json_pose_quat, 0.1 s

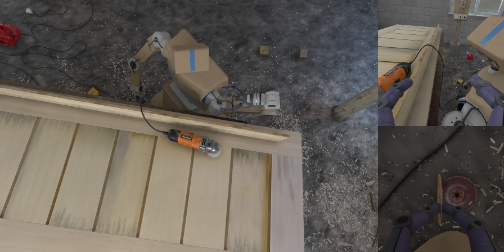R 315 -271 95, 10 -3 -99, -73 -68 -6, 0, tips 0 -7 145, 0 7 146. L 128 319 1007, 69 -66 -30, -67 -74 11, 92, tips 0 55 146, 0 -54 147. Camera 747 646 2216, -30 -24 -93, -79 60 10
{"right": {"position": [0.315, -0.271, 0.095], "rotation": [0.008, -0.916, 0.397, -0.052], "gripper": 0.000, "thumb": [0.000, -0.007, 0.145], "index": [0.000, 0.007, 0.146]}, "left": {"position": [0.128, 0.319, 1.007], "rotation": [0.253, 0.763, -0.259, 0.536], "gripper": 0.092, "thumb": [0.000, 0.055, 0.146], "index": [0.000, -0.054, 0.147]}}

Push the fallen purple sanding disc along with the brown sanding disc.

{"right": {"position": [0.309, -0.283, 0.095], "rotation": [0.003, -0.891, 0.450, -0.049], "thumb": [0.000, 0.014, 0.133], "index": [0.000, -0.025, 0.125]}, "left": {"position": [0.129, 0.319, 1.006], "index": [0.000, -0.054, 0.146]}}
